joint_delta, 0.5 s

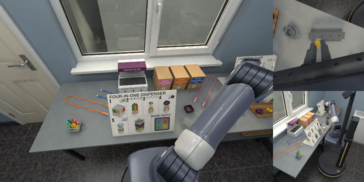R joints 52 57 46 -19 78 95, 381 -527 215, -25 -20 -95, -61 79 -1, 14. Torso joints 531. Base. Head -6 49. Camera 19 143 774, 66 -7 -75, -10 -99 0

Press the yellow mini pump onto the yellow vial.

R435258813499417464486 B500500500 E500500
